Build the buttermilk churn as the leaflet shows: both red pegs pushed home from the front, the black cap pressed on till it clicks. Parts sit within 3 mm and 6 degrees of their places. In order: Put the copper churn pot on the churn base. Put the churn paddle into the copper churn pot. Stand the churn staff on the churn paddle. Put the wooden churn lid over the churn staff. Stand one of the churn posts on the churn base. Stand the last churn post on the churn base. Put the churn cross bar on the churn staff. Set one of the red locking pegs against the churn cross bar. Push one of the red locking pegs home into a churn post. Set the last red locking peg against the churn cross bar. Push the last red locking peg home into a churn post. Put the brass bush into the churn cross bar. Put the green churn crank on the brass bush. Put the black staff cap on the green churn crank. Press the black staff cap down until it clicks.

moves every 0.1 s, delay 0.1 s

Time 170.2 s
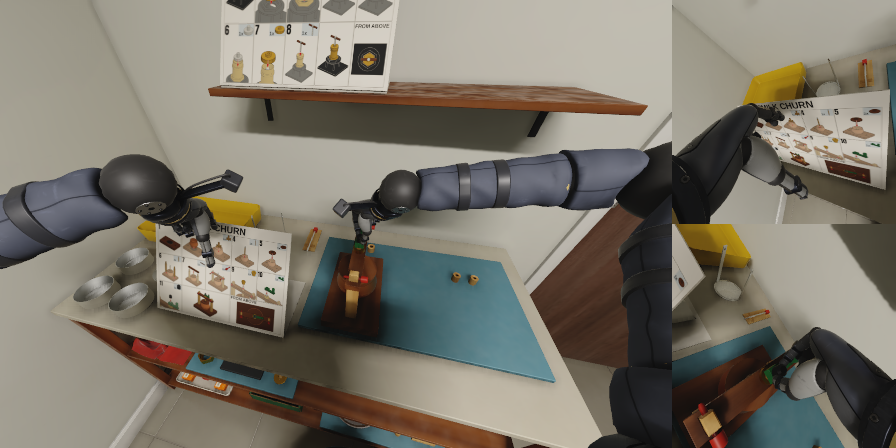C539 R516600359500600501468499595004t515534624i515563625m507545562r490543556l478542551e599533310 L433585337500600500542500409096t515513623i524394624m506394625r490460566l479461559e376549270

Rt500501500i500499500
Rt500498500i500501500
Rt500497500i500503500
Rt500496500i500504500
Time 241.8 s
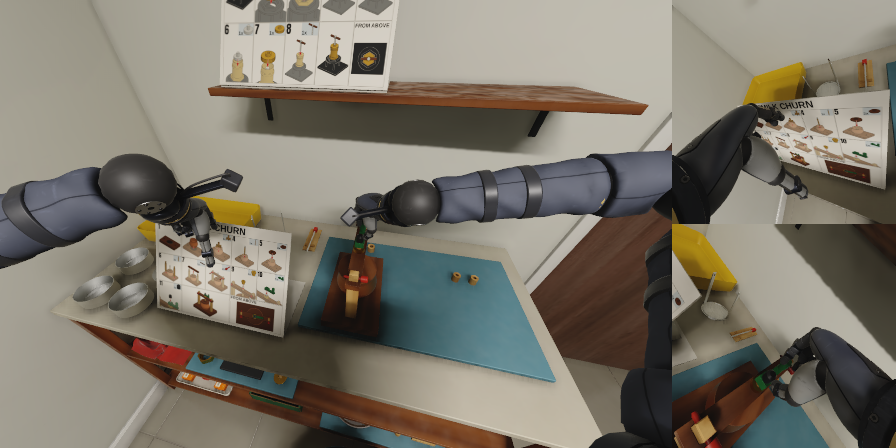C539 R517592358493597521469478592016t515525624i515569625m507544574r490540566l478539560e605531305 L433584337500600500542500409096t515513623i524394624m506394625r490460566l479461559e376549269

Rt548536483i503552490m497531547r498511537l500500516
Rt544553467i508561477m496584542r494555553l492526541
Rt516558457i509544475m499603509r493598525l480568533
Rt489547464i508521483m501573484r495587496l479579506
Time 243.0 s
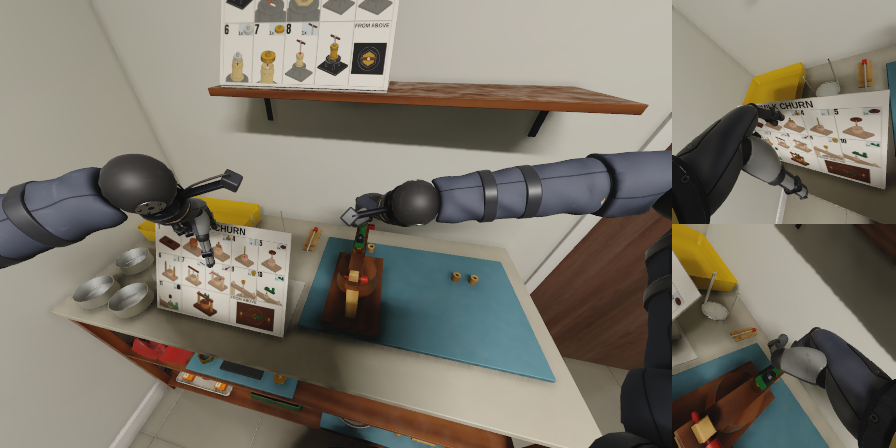C539 R517592358493597521469478592000t541568588i516565628m505549595r488552601l470555596e604531305 L433584337500600500542500409096t515513623i524394624m506394625r490460566l479461559e376549270

Rt491490497m500499494
Rt496498498i500496499r500500497l501500495
R500501500t498498499
R500504500t499498499
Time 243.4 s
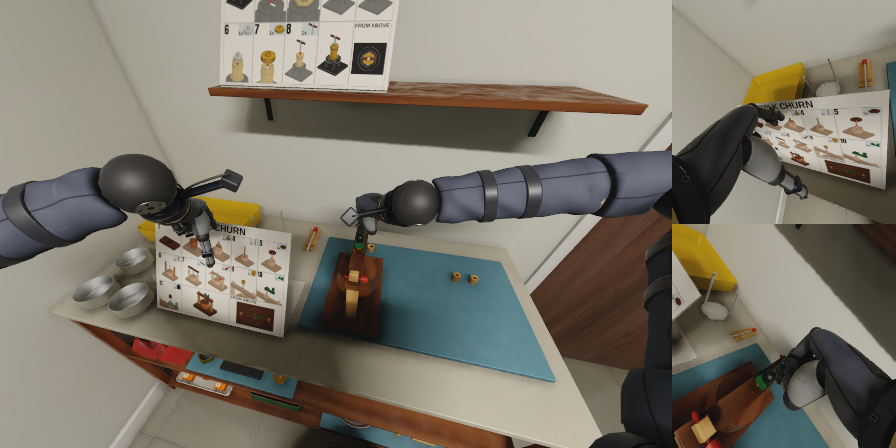C539 R517592358493597521469478592000t523546582i517550625m506543574r490540567l477538562e605531305 L433584337500600500542500409096t515513623i524394624m506394625r490460566l479461559e376549270

R500506501t499499499
R499506501
R499507500
R500507500
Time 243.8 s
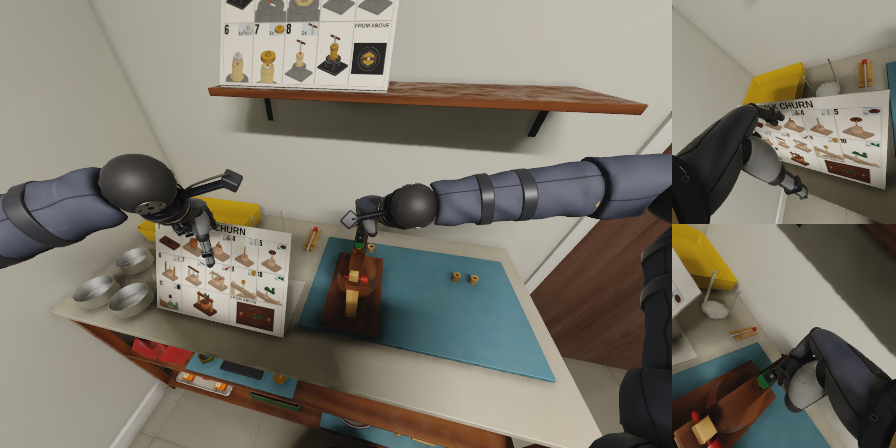C539 R516594359493597521469478592000t521544581i517548625m506543574r490540566l478538560e604533306 L433584337500600500542500409096t515513623i524394624m506394625r490460566l479461559e376549270

R500507499
R501510499
R502513499i500499500
R502516500499500499500
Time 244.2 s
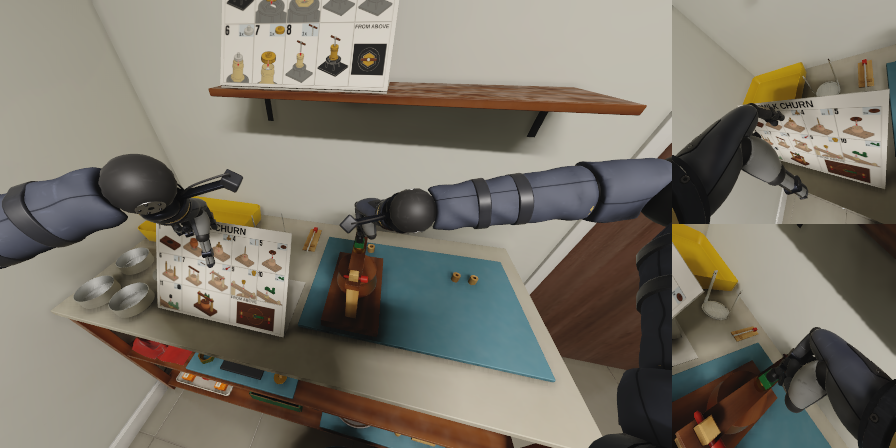C539 R516596359492597522469476592000t521544581i517549625m506543574r490540566l478538560e604534307 L433584337500600500542500409096t515513623i524394624m506394625r490460566l479461559e376549270

R502516500
hold
hold
hold
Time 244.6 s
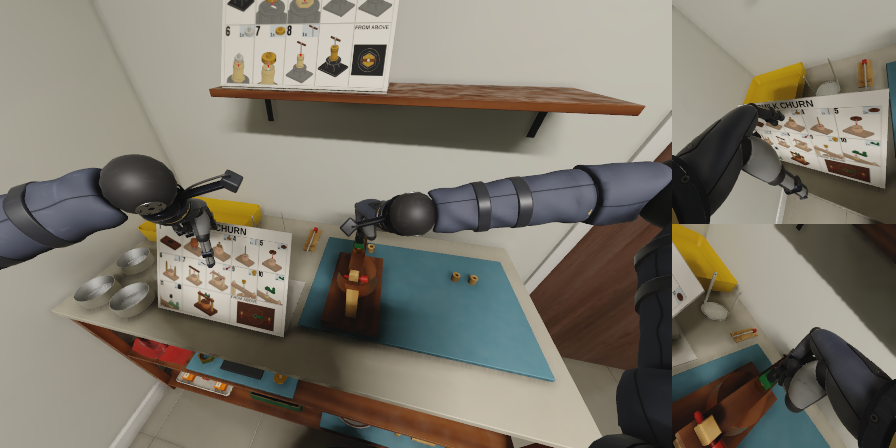C539 R516596359492597524469475592000t521544581i517549625m506543574r490540566l478538560e604535308 L433584337500600500542500409096t515513623i524394624m506394625r490460566l479461559e376549271

R503511500
R503505500
R502500500
R501495500e500493498
R500491500e499491498
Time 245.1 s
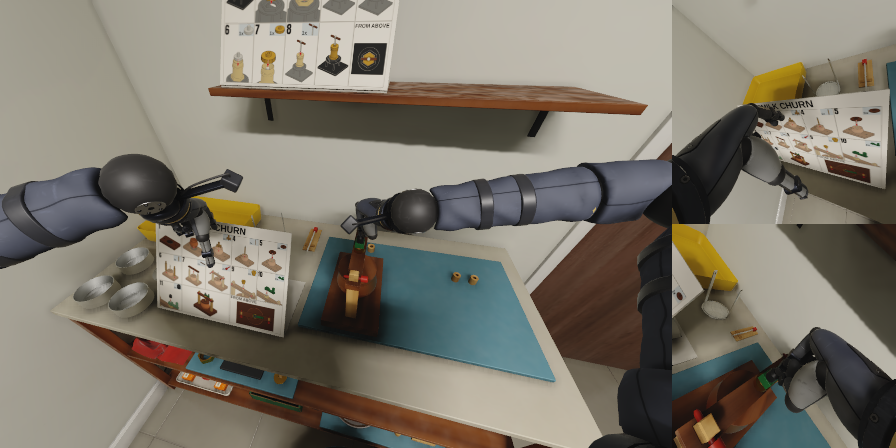C539 R517595358493597522469477592000t521544580i517547624m506543574r490540566l478538560e605534306 L433584337500600500542500409096t515513623i524394624m506394625r490460566l479461559e376549270

R500488500
R500492499
hold
hold
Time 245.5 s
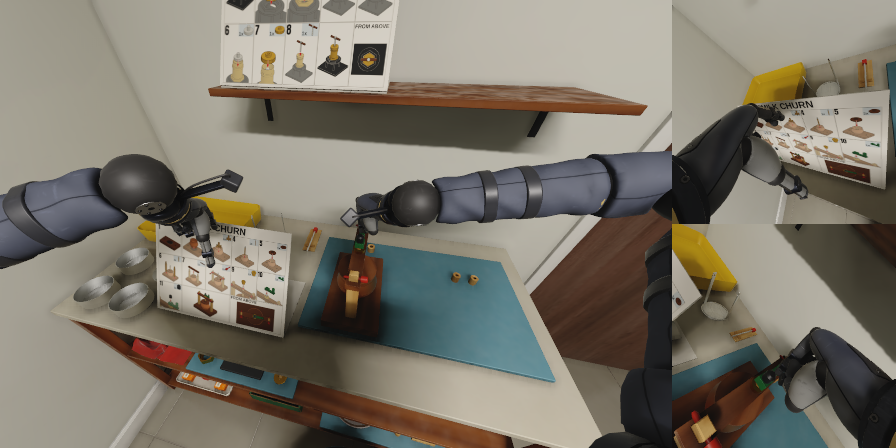C539 R517592358493597522469477592000t521544580i517547624m506543574r490540566l478538560e605532306 L433585337500600500542500409096t515513623i524394624m506394625r490460566l479461559e376549270

hold
R500492500
R500484500
R500482500
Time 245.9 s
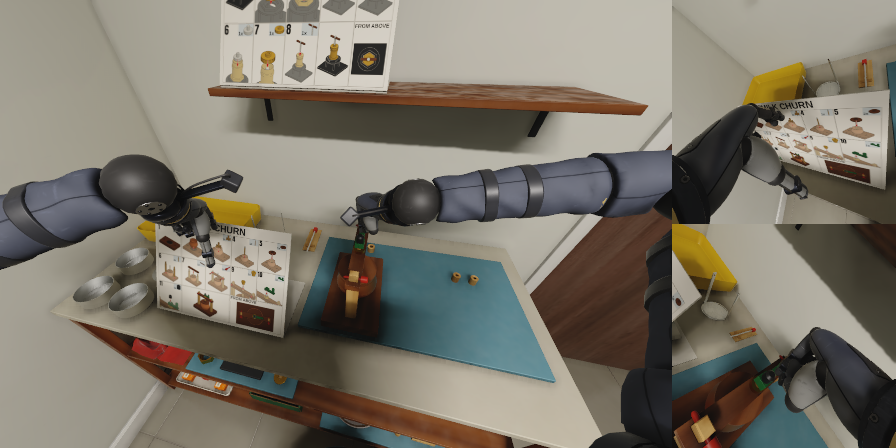C539 R517592358493597521469478592000t521544580i517547624m506543574r490540566l478538560e605531305 L433585337500600500542500409096t515513623i524394624m506394625r490460566l479461559e376549269

R500485500
R500491500
hold
hold
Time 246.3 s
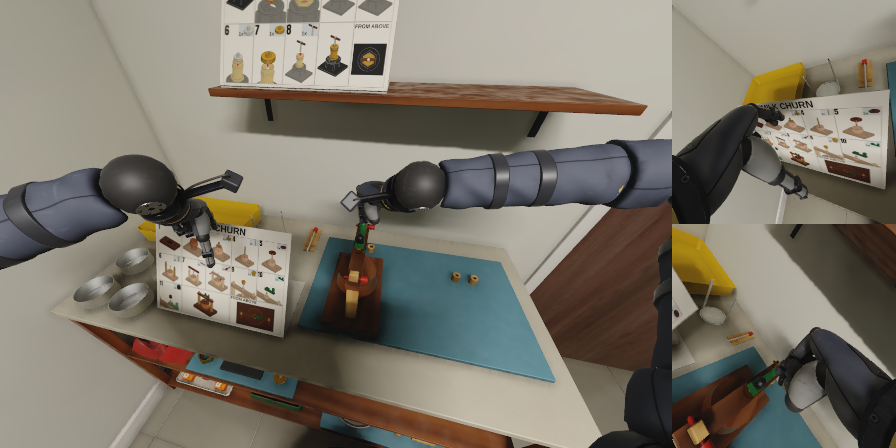C539 R517585358493597522469477592000t521544580i517547624m506543574r490540566l478538560e605529304 L433585337500600500542500409096t515513623i524394624m506394625r490460566l479461559e376549270

Ri500502501
Rt500500508i499510503
Rt498492529i497528505
Rt496468542i498543502
Rt495450533i499541498l501501500
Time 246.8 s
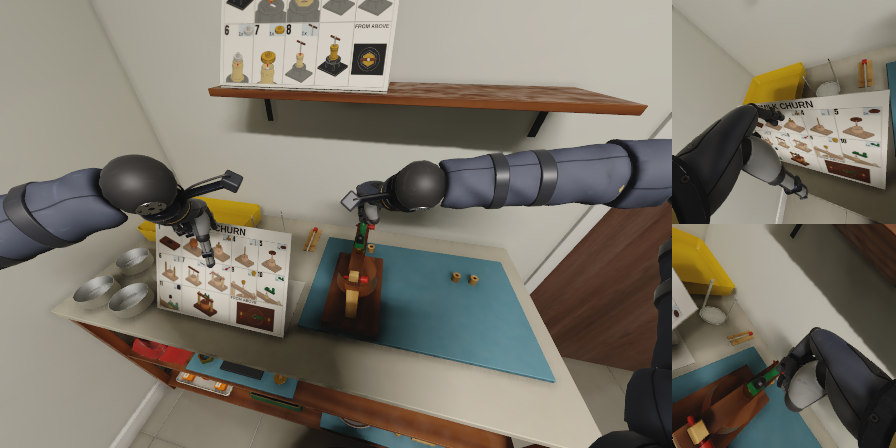C539 R517585358493597521469477592000t521544586i517553626m506543574r490540566l478538560e605529304 L433585337500600500542500409096t515513623i524394624m506394625r490460566l479461559e376549270

Rt496453514i500533495
Rt498473500
Rt499489498i500510497
Rt500496499
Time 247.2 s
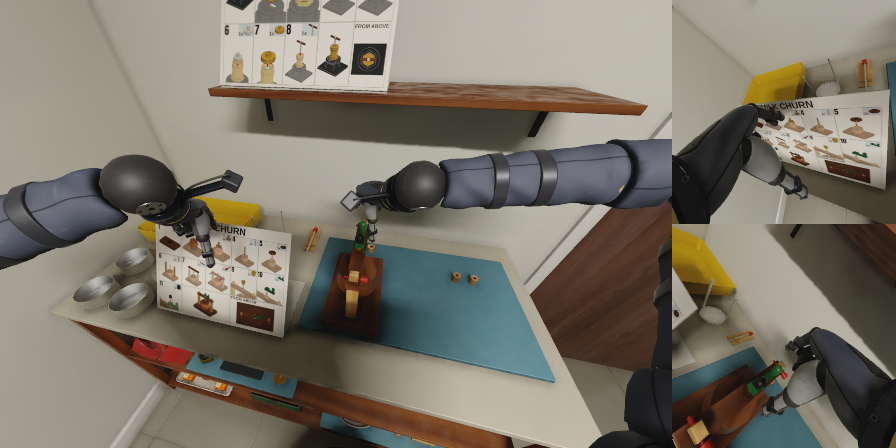C539 R517585358493597521469477592066t515492624i515602625m506543574r490540566l478539560e605529304 L433585337500600500542500409096t515513623i524394624m506394625r490460566l479461559e376549270

hold
Rt500512501i500491501
Rt500511501i500488501
Rt500513500i500489500
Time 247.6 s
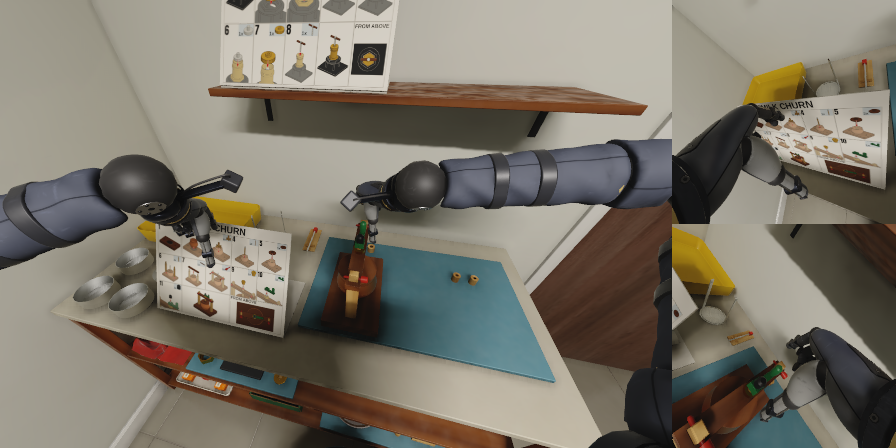C539 R517585358493597521469477592066t515491624i515601625m506543574r490540566l479539560e605529304 L433585337500600500542500409096t515513623i524394624m506394625r490460566l479461559e376549269

Rt500512500i500494499
Rt500513500i500492499
Rt500514500i500489500
Rt500512500i500489500
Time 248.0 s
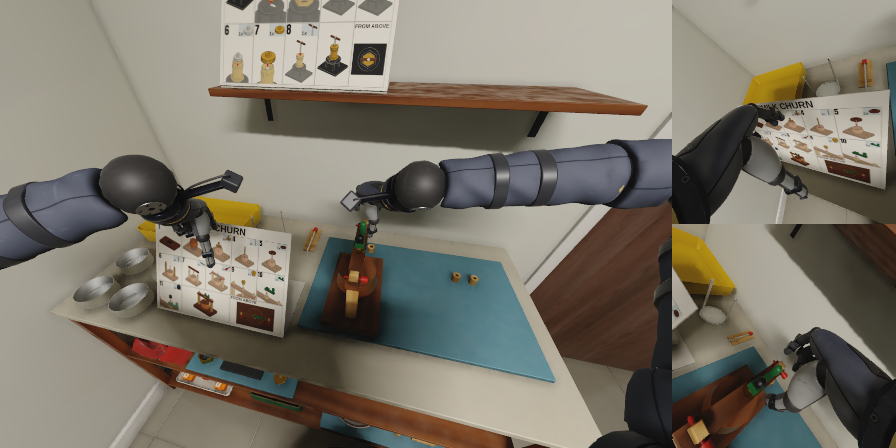C539 R517585358493597521469477592042t515508624i515588626m506543574r490540566l479539560e605529304 L433585337500600500542500409096t515513623i524394624m506394625r490460566l479461559e376549270

Rt500510500i500488500
Rt500509500i500489500
Rt501505499i501492499m500500499r500500499l500500499
Rt500499500i500497500m500501500r500500499
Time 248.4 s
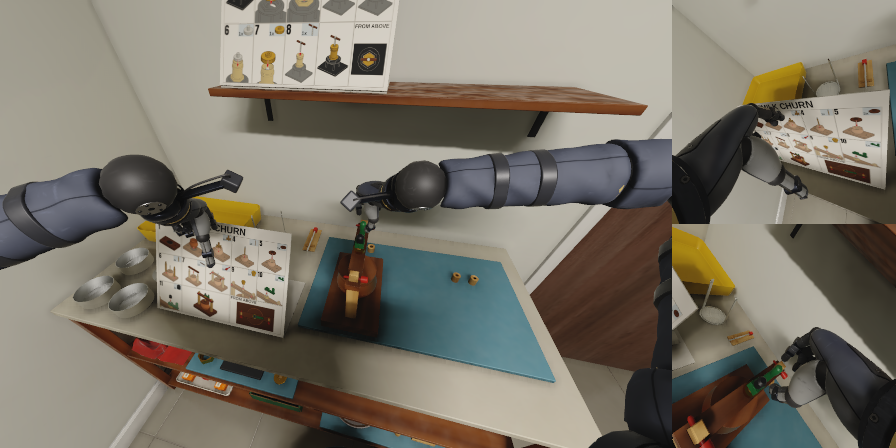C539 R517585358493597521469477592023t515520624i515575626m506543574r490540566l479539560e605529304 L433585337500600500542500409096t515513623i524394624m506394625r490460566l479461559e376549270

Rt500502499i500495499
Rt501515497i502483496m500500498r500500498l501500498
Rt500502500i500497500m500500501r500500501l501500500
Rt501511497i501490497m500500499r500500499l500500499
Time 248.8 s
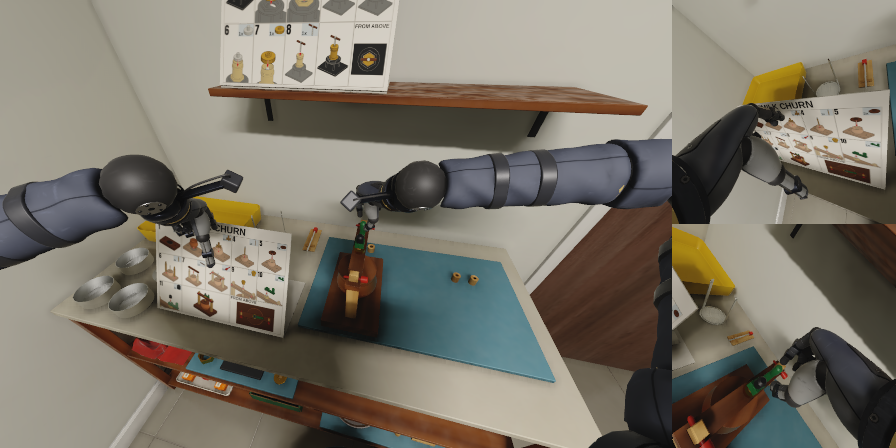C539 R517585358493597521469477592016t515524624i516568625m506544574r490540565l478539559e605529304 L433585337500600500542500409096t515513623i524394624m506394625r490460566l479461559e376549270

Rt499493502i498509502m500500502r500500501l500500501
Rm500500501r500500501
hold
hold
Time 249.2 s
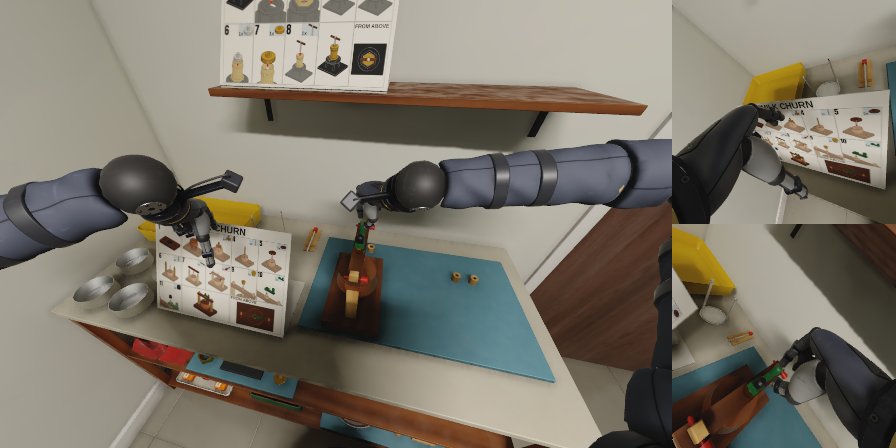C539 R517585358493597521469477592008t516530623i516563624m506543574r490540565l479539559e605529304 L433585337500600500542500409096t515513623i524394624m506394625r490460566l479461559e376549270

hold
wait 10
R500500500499500500500
R500501501498500499500
R499502501497500499500
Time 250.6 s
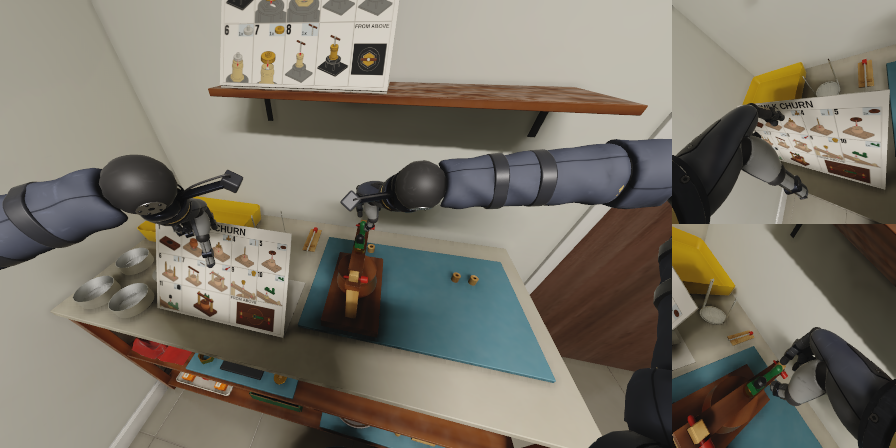C539 R517585358493598521469478592016t515525625i515568625m506543574r490540566l479539559e605529304 L433585337500600500542500409096t515513623i524394624m506394625r490460566l479461559e376549270

R499503501496500499500
R499503501496500499500
R500502501497500499500
R500502501497500499500e495495501
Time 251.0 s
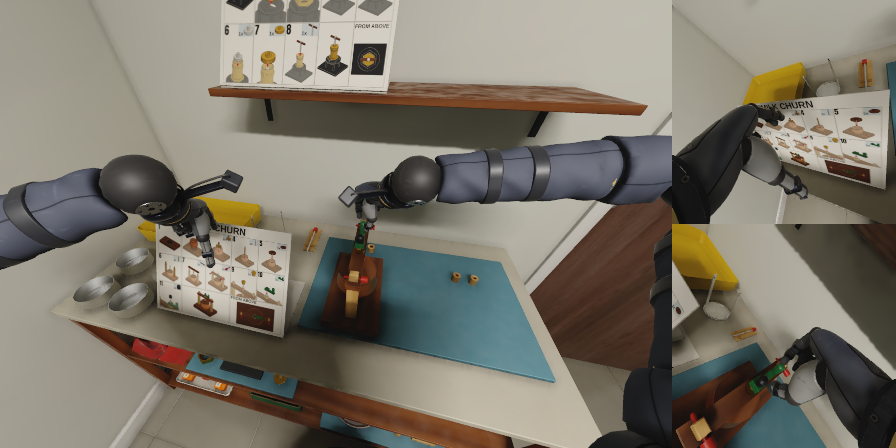C539 R516586359495599516469483593016t515525625i515568625m506543574r490540566l479539559e604528305 L433585337500600500542500409096t515513623i524394624m506394625r490460566l479461559e376549269

R499503501496500499500
R499502501496500499500
R499502501497500499500
R499502501497500498500
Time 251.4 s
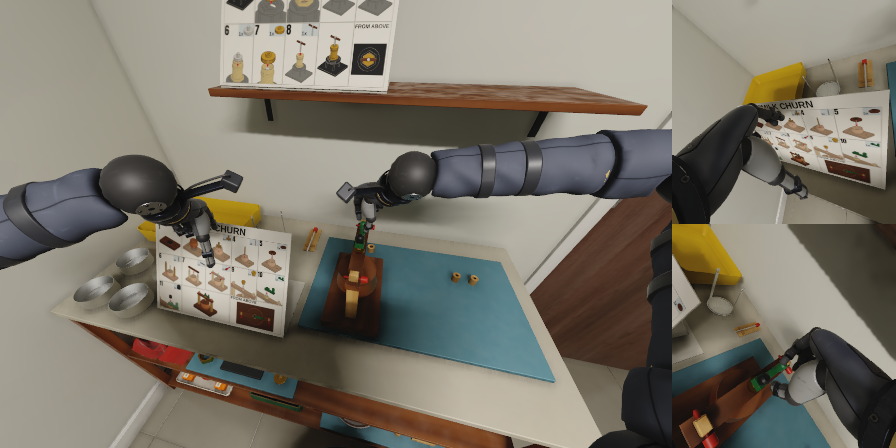C539 R516587359496599510469489594016t515525625i515568625m506543574r490540566l479539559e602527305 L433585337500600500542500409096t515513623i524394624m506394625r490460566l479461559e376549270

R500503501496500498500
R500503501496500499500
R499502501497500499500
R499502502497500499500
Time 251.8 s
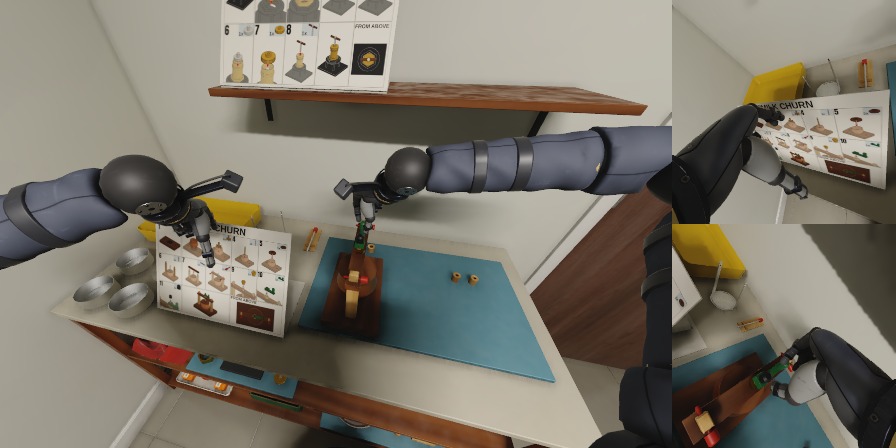C539 R516588359499600505468495595016t515525625i515568625m506543574r490540566l479539559e600526306 L433585337500600500542500409096t515513623i524394624m506394625r490460566l479461559e376549270

R499504501497500499500
R500506501498500499500
R500510500
R500514500499500500500
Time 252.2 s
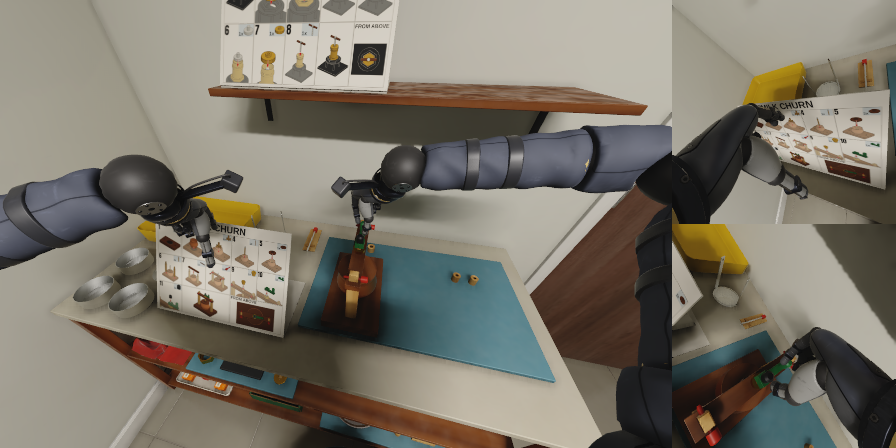C539 R516590360500600501468499595016t515525625i515568625m506543574r490540566l479539559e599527308 L433585337500600500542500409096t515513623i524394624m506394625r490460566l479461559e376549270

R500515500
R501515500
R500515499
R500511500
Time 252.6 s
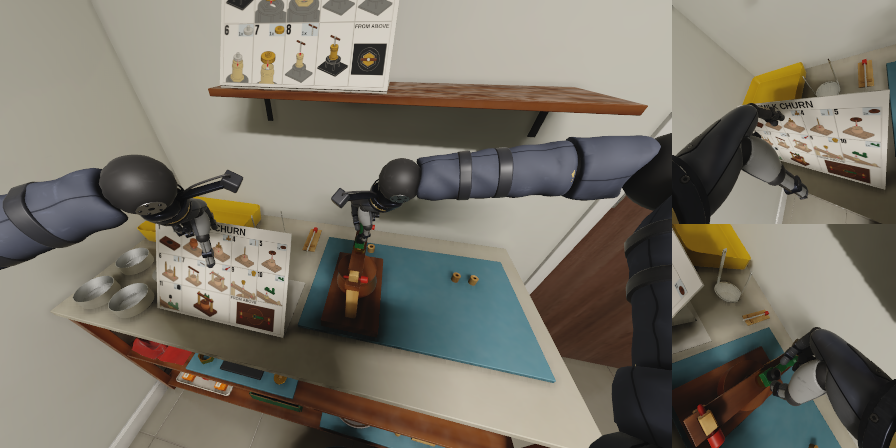C539 R516596360500600500468500595016t515525625i515568625m506543574r490540566l479539559e598530309 L433585337500600500542500409096t515513623i524394624m506394625r490460566l479461559e376549269

hold
hold
hold
Rt500506500i500496500
hold
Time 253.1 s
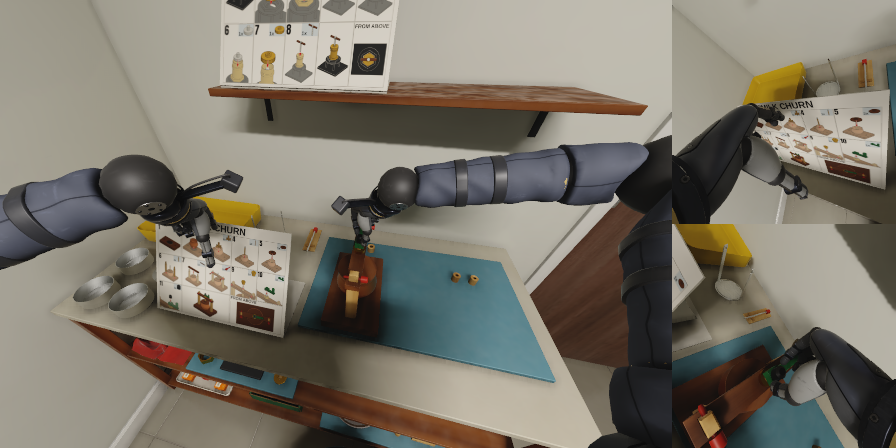C539 R516599360500600500468500595016t515525625i515568625m506543574r490540566l479539559e598531310 L433585337500600500542500409096t515513623i524394624m506394625r490460566l479461559e376549270

Rt500506500i500495500
Rt500505500i500495500
Rt500505500i500495500
Rt500502499i500499499
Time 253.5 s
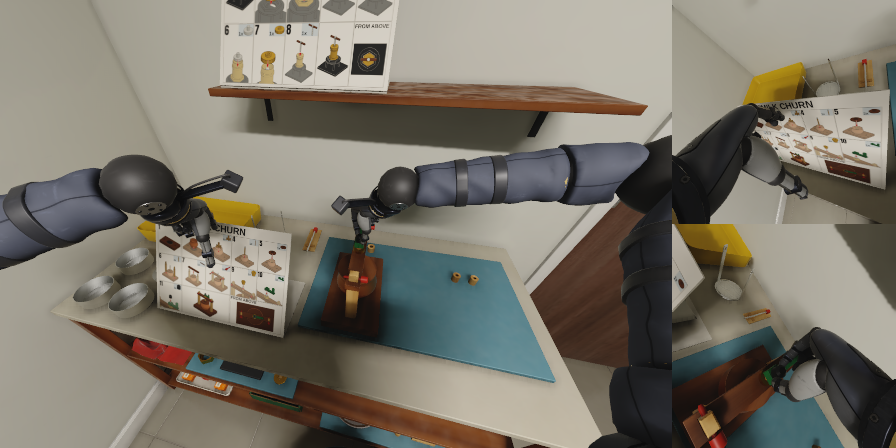C539 R516599360500600500468500595008t515530625i515564625m506543574r490540566l479539559e598531310 L433585337500600500542500409096t515513623i524394624m506394625r490460566l479461559e376549270

Rt501508498i501493498m500500499r500500499l500500499
Rt501514495i502487495m500500497r500500497l500500497
Rt502517494i503483494l501500497
Rm500500497r500500497
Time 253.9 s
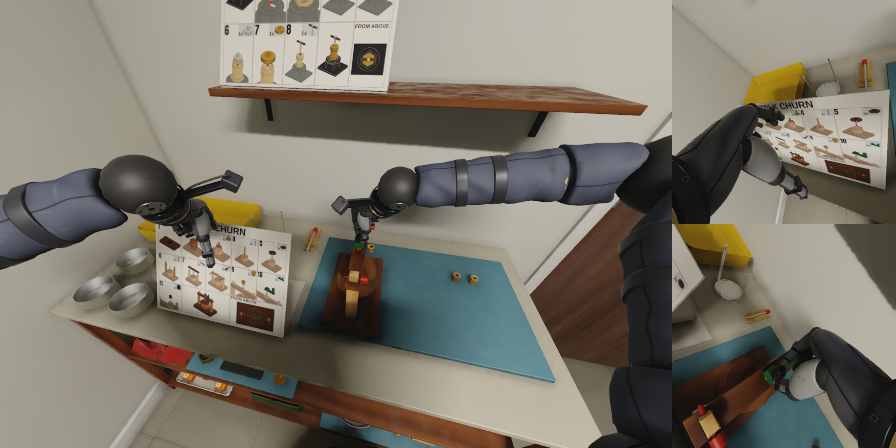C539 R516599360500600500468500595005t515532624i515562625m506544573r490540565l478539558e598531310 L433585337500600500542500409096t515513623i524394624m506394625r490460566l479461559e376549270

Rm500500497r500500497l501501498
Rm500500497l501501498
Rm500500497r500500497l500500498
Rm500500497r500500497l500500498
R500499500
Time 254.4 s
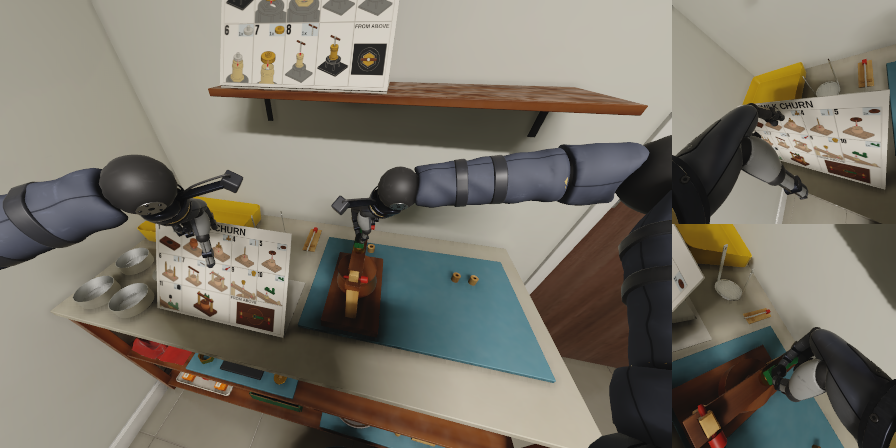C539 R516599360500600500468500595004t515533624i516561625m506544569r490540560l479540555e598531310 L433585337500600500542500409096t515513623i524394624m506394625r490460566l479461559e376549270

Rm500500497r500501498l500501498
hold
Rm500500497r500501498l500501498
hold
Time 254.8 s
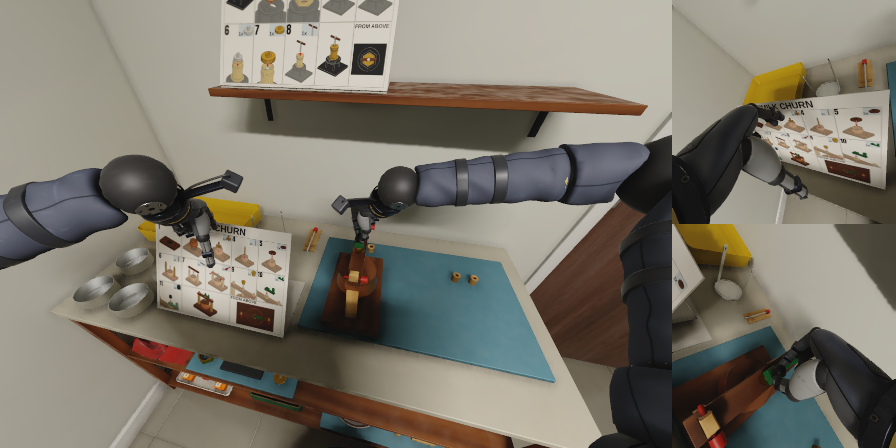C539 R516599360500600500468500595004t515533624i516561625m506544566r490540558l479541552e598531310 L433585337500600500542500409096t515513623i524394624m506394625r490460566l479461559e376549270

R500500499
R500501499501500500500m500501499r499502499e500497499
R501501499
R501501499502500501500
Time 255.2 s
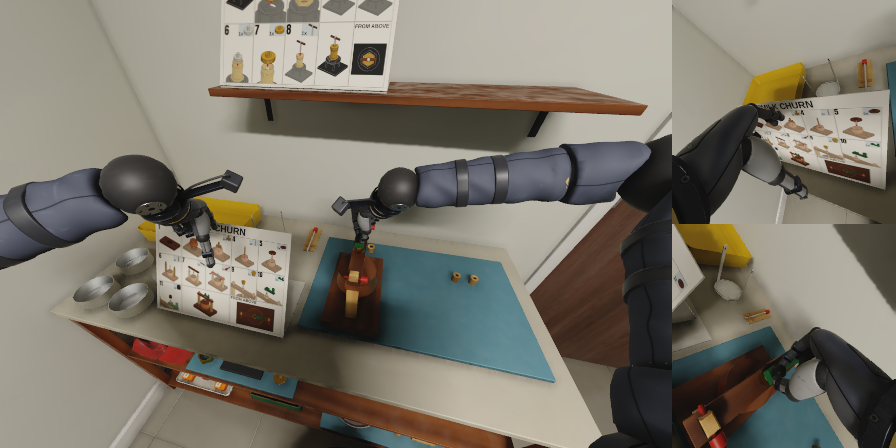C539 R516599360500600501468499595004t515533624i516561625m506544563r490542556l478541551e598530310 L433585337500600500542500409096t515513623i524394624m506394625r490460566l479461559e376549269

R500501498
R500502498501500500500
R500501499502500500500
R501501499
